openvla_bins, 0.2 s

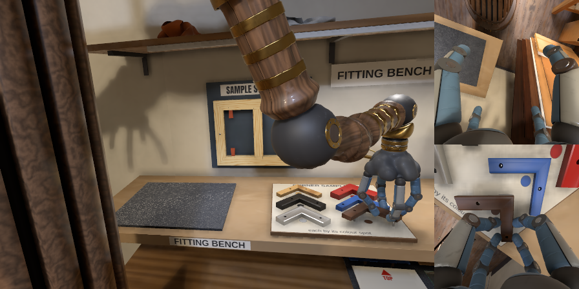R 475 185 800, 6 97 25, 98 -1 -20, 39, tips 0 -30 178, 29 1 178, 2 29 178, -28 -2 178. L -521 -78 914, 6 97 25, -59 24 -77, 195, tips 0 110 179, 110 0 179, 0 -110 179, -110 0 179. Base. Camera 465, -7 -97 -25

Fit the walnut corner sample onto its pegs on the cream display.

128 129 128 128 129 128 31 128 128 128 128 128 128 128 128 128 128 128 128 128 128 128 128 128 128 255 128 128 128 128 128 128 128 128 128 128 128 128 128 128 128
